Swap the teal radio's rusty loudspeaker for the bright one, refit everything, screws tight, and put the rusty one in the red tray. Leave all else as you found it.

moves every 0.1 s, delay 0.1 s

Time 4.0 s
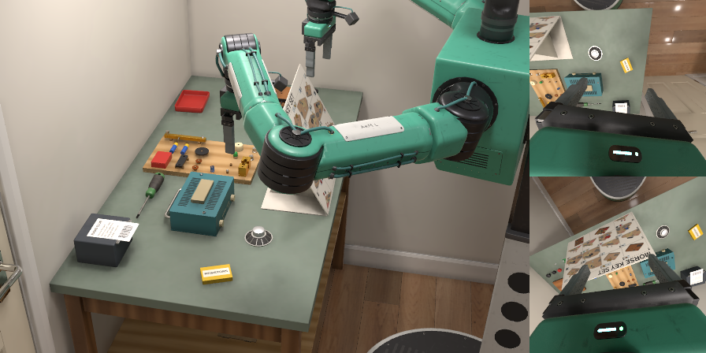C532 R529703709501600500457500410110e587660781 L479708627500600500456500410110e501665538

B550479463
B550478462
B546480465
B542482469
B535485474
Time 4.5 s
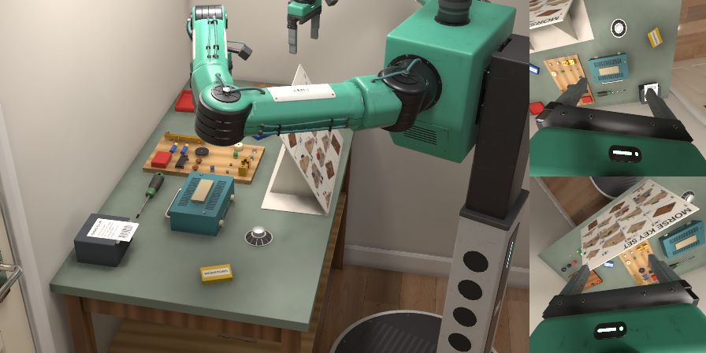C532 R522703743501600499445500416110e588659807 L462708669500600500445500417110e472665576

B526489480
B516494488
hold
hold
hold
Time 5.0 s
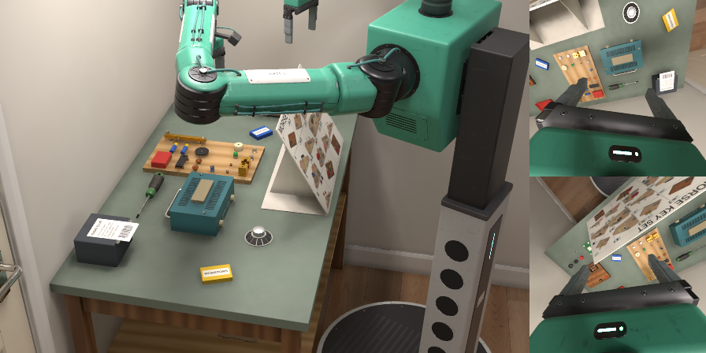C532 R521703753500600499442500418110e590659814 L458708681500600500442500419110e465665588

hold
hold
hold
hold
hold
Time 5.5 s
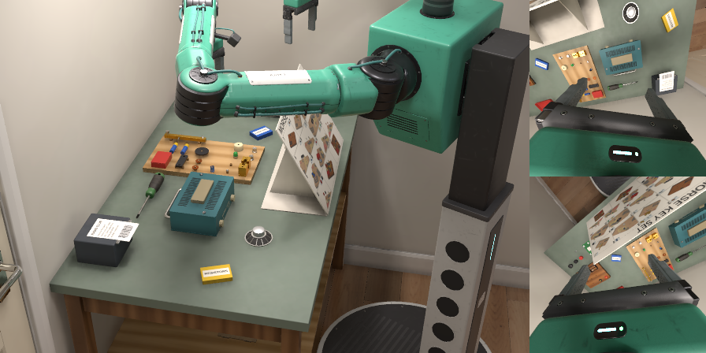C532 R520703753501600499442500418110e590659814 L458708681500600500442500419110e465665589

hold
hold
L496507502500504500460
L490516505500508500460
L483527507500514500460
